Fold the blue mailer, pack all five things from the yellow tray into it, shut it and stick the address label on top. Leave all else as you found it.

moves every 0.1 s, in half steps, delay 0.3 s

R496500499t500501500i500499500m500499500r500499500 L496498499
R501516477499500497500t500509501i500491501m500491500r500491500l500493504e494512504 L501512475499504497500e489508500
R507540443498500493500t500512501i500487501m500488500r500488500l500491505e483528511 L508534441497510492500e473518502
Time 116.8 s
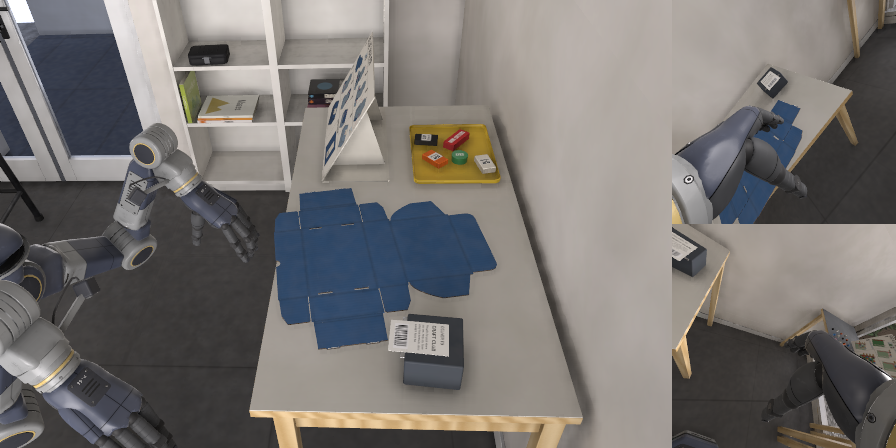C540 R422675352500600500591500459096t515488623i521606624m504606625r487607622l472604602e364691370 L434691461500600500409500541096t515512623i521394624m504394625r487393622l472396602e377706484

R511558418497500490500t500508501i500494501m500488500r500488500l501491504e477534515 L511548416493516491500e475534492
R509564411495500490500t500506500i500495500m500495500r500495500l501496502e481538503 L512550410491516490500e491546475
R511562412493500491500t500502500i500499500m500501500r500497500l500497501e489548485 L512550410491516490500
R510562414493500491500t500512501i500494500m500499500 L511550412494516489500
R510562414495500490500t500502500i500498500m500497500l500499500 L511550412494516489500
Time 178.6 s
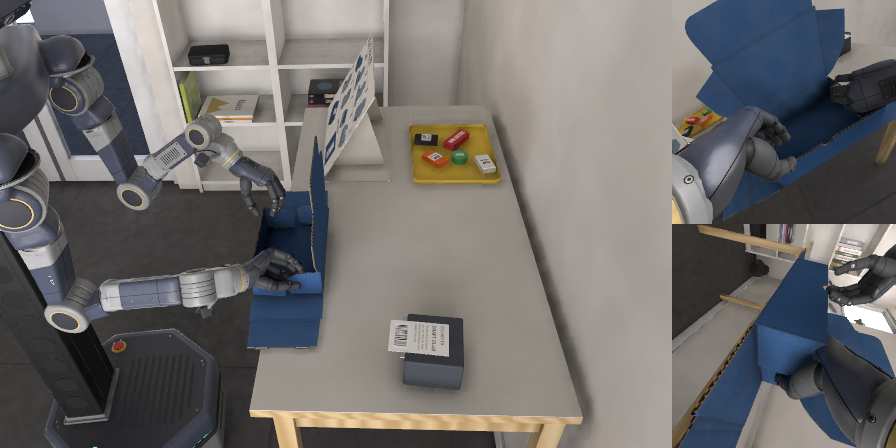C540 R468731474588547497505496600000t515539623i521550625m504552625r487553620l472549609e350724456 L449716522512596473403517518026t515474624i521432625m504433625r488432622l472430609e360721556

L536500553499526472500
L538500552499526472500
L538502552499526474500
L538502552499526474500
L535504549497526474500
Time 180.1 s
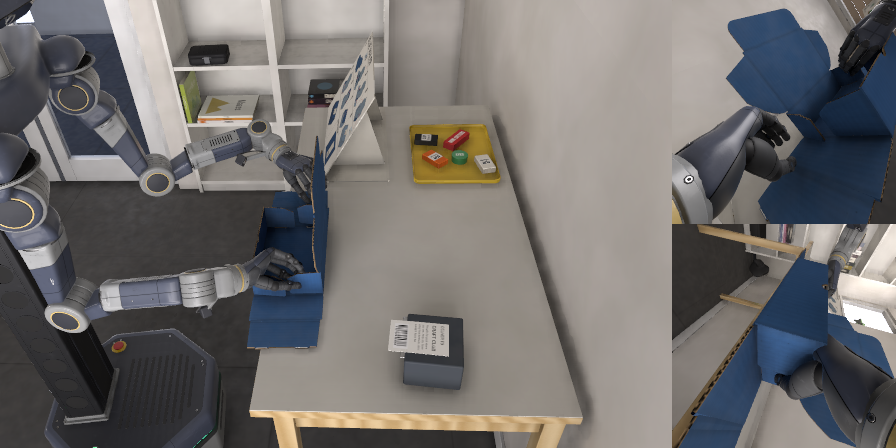C540 R468730474588546497505496600000t515538623i521549625m504552624r487553620l472549609e350724456 L473730548541579454446562558026t515474624i521432625m504433625r488432622l472430609e369718565

L494502432500478500500
L507500436500472500500
L518498440500466500500
Rt502527487i497473484 L522498451500468498500
L516498467500474498500
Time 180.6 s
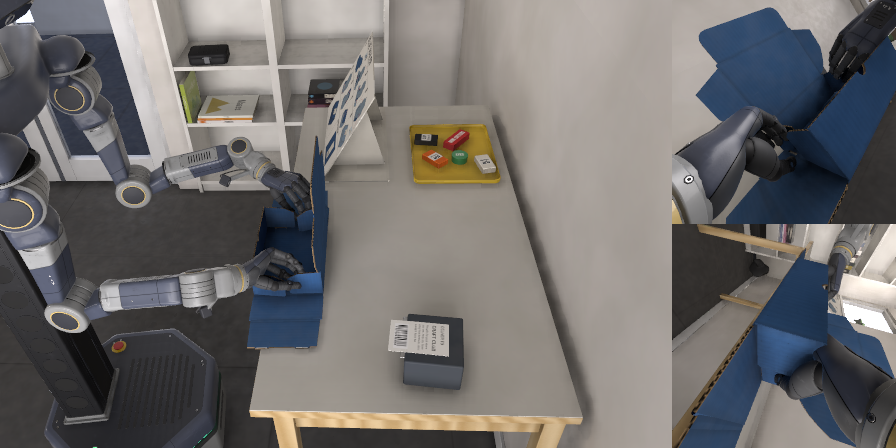C540 R468730474589546497505496600000t515538623i521549625m504552624r487553620l472549609e350724456 L467731533547579461439561550026t515474624i521433625m504433625r488432622l472430609e355722559

L505494485500482500500
L492488499m501499501
L478476512m501498501
L467458520502500502500
L470432515503500504500
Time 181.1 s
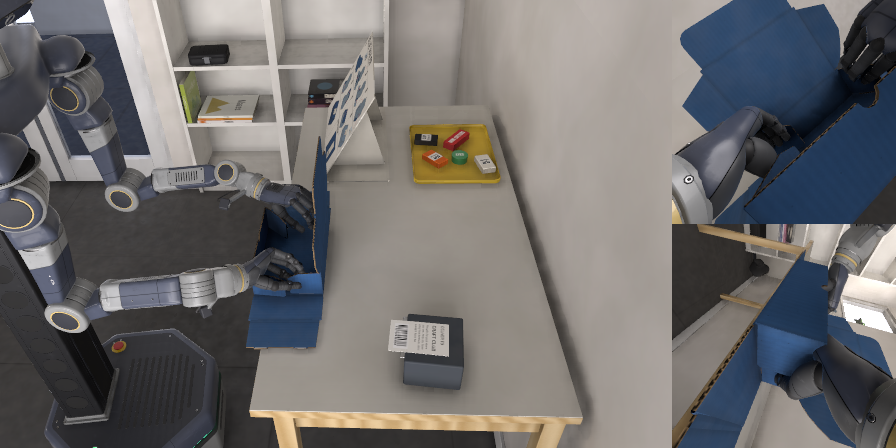C540 R468730474588546497506496600000t515538623i521549625m504551624r487552620l472549609e350724456 L471731522555579474428561533025t515474624i521433625m504434625r488432622l472430609e351723557

L485410507503500508500m499500500
L494420501503500508500
L498460500
hold
hold
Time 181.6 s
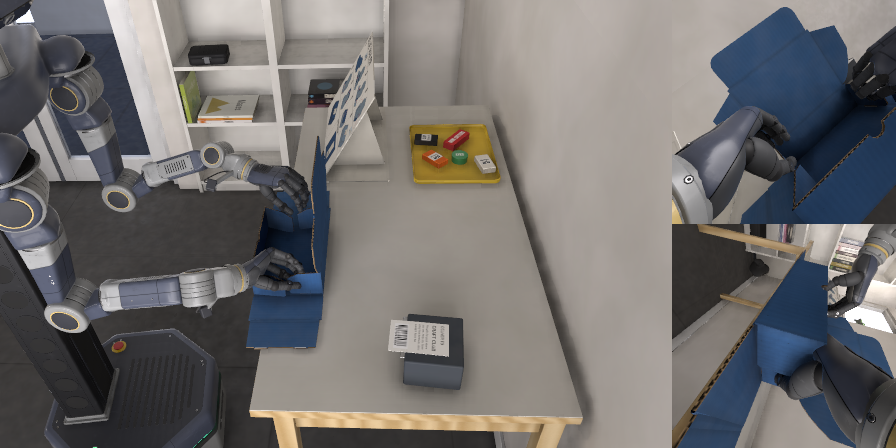C540 R468730474589546497506496600000t515538623i521549625m504551624r487552620l472549609e350724456 L465716526554581475427559534026t515474624i521433625m504432626r488432622l472430609e351723557

hold
hold
L500500498
L501500496
hold
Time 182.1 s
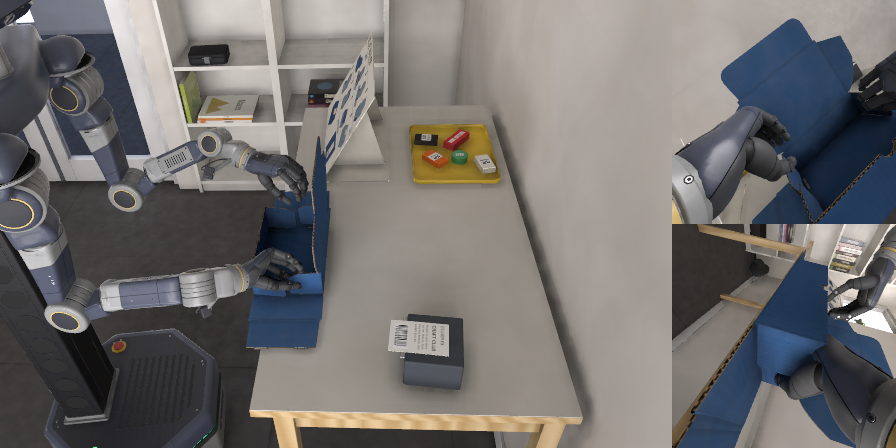C540 R468730474589546497506496600000t515538623i521549625m504551624r487552620l472549609e350724456 L465711526552582476425557534026t515474624i521433625m504432626r488432622l472430609e354723557

hold
hold
L506508532500516500500
Rt501527488i497472484m501496498 L513514561498530498500
L515514574497536494500
L515516573497536494500
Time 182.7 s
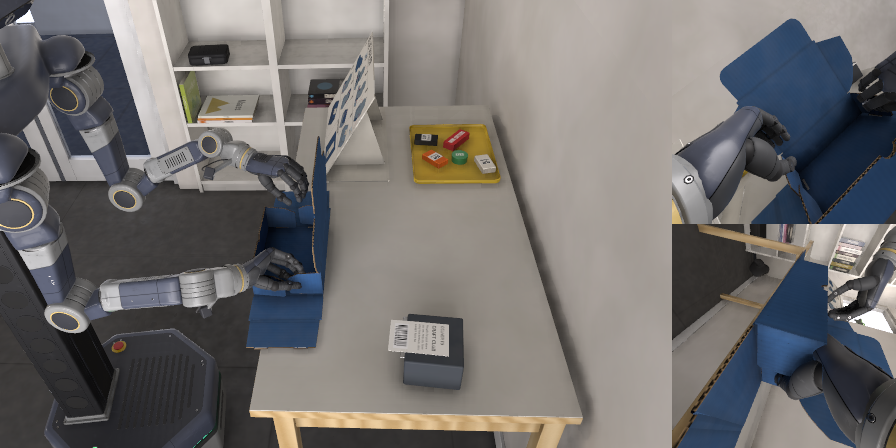C540 R468730474589546497506496600000t515538623i521549625m504551624r487552620l472549609e350724456 L465711525552582476426557534026t515474624i521433625m504432626r488432622l472430609e354723557

Rm500497498r500500501 L514518569497534496500
L514522558497530496500
L513534536498520498500
Ri497473484r501497499 L511548514500510500500
L510558500500504500500
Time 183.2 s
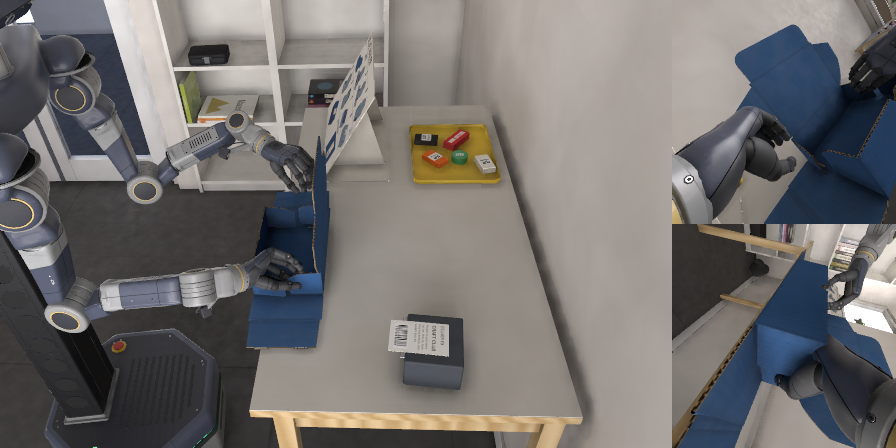C540 R468730474588546497506496600000t515537623i521549625m505551624r487552620l472549609e350724456 L469716543544580459441560554026t515474624i521433625m503432626r488432622l472430609e365720562

L506558491
L492540475
L478518457502496500500
L476506443502490500500
L481502436500482500500
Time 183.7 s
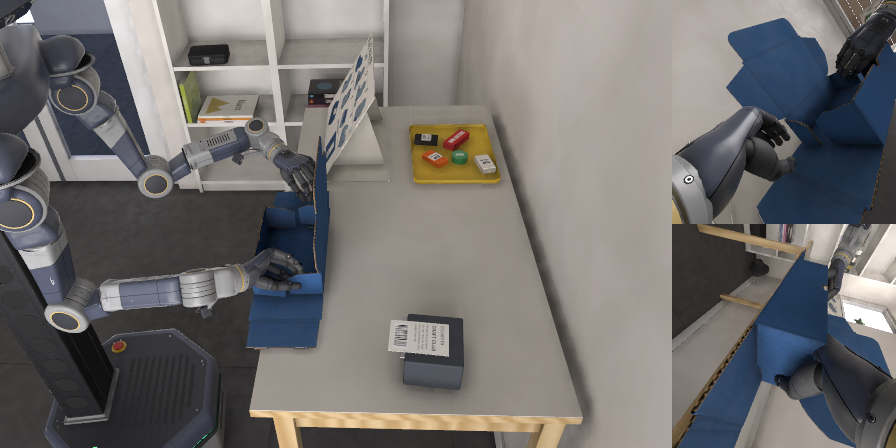C540 R468730474589546497506496600000t514537624i521548625m505551624r488552621l472549609e350724456 L472729547541579454448562559026t515474624i521433625m503432626r488432622l472430609e369718564

L493500436500472500500
L505500438500466500500
L515500445500464500500
Rt503528487m500498499 L520500452500464500500i500500501
L521498460500464500500
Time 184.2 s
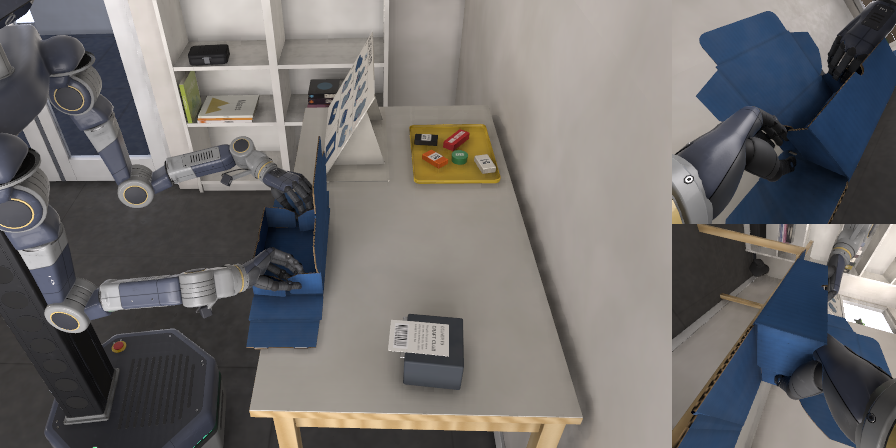C540 R468730474589546497506496600000t514537624i521548625m505551624r488552621l472549609e350724456 L468731533547579460440561551026t515474624i521433625m503432626r488432622l472430609e356722559

L523498468500466498500m501500500
L522498474500468498500e503498471
L519498480502472500500
L510498486502482500500
L504498497t501500500m500498500
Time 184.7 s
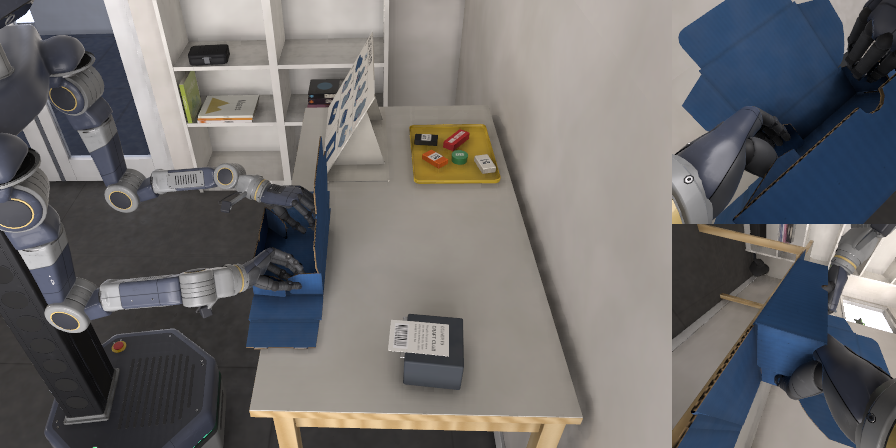C540 R468730474589546497506496600000t515537624i521548625m504551624r488552621l472549609e350724456 L473731521557579477426561529026t515474624i521433626m504433625r488432622l472430609e352723556

L489492508500498500500
L475480519
L468462524500506502500m500498500
L466444526501514504500
Rm500499500r500497499 L469428522501524506500i500500499
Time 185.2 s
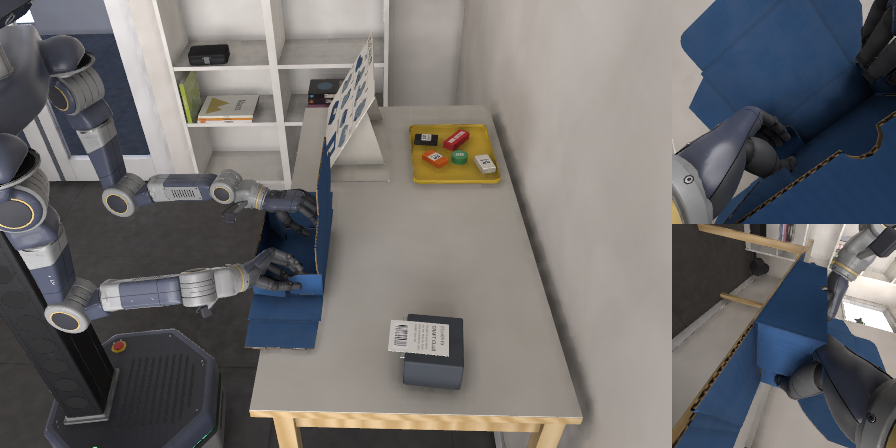C540 R468730474589546496506496600000t515537624i521548625m504551624r488551621l472549609e350724456 L475730519560579486423562519026t515474624i521433626m504434625r488432622l472430609e351723551

L475418517503532508500m500501500
L483438509503524506500
L492474503500510502500
hold
hold
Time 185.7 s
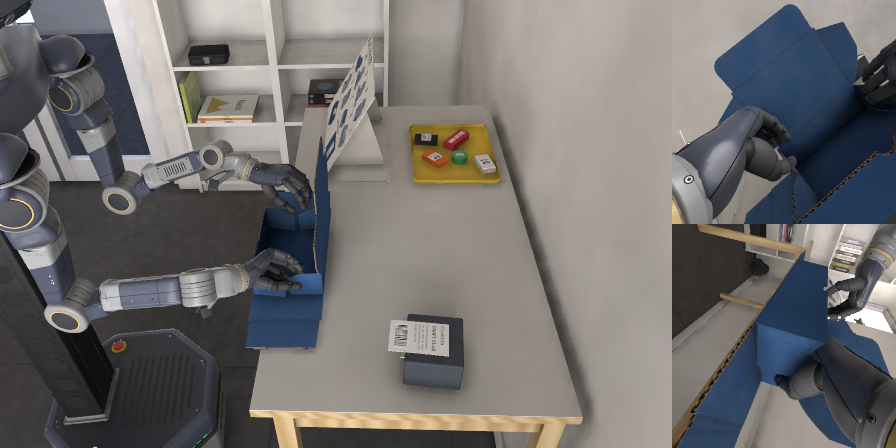C540 R468730474589546497506496600000t515537624i521548625m504551624r488551621l472549609e350724456 L467714525554581477425558532026t515474624i521433625m504432625r488432622l472430609e352723554

hold
hold
L479494540499502496500t500504500i500496500m500496500r500496500l500496500
L459490580497506492500
L452498598494508489500
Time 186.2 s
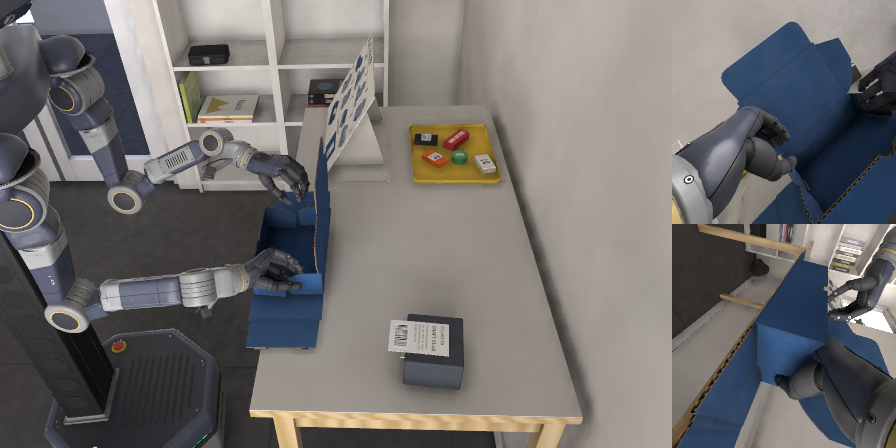C540 R468730474589546497506496600000t515537624i521548625m504551625r488551621l472549609e350724456 L466711525552582475426558535026t515474624i521433625m504433625r488432622l472430609e354722554

L454512595491510485500
L455530593489510482500
L458542595486512480500
L460546594484512478500
L459548592486512476500
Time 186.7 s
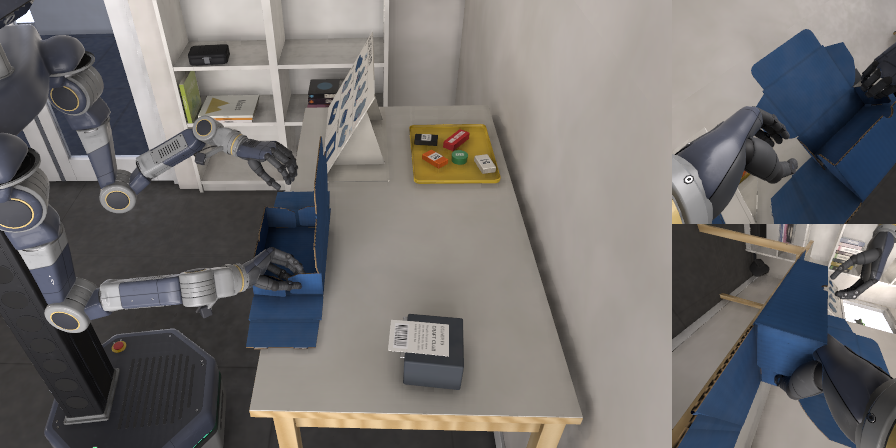C540 R468730474589546497506496600000t515537624i521548625m504551625r488551621l472549609e350724456 L456711544557576469433565536033t515477624i521429625m504429625r488428622l472426609e345724557

L462554584486512478500
L465562569489510482500
L471578546492508487500
L476592525495506493500
L484596511497506496500
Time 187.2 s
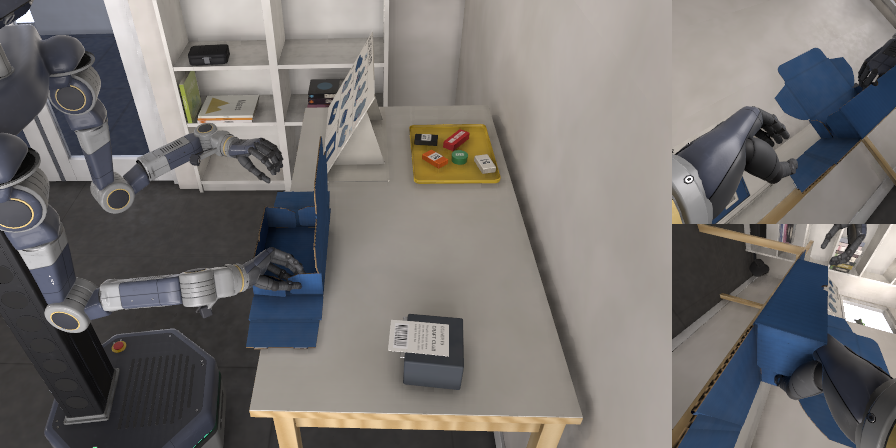C540 R468730474589546497506496600000t515537624i521548625m504551625r488551621l472549609e350724456 L446723568567558454452581533034t515477624i521429625m504429625r488428622l472426609e342724556

Rt503527488m500499500r500496498 L492590503498504498500
L515566491
L535536482
L537506479502502502500
L528482485
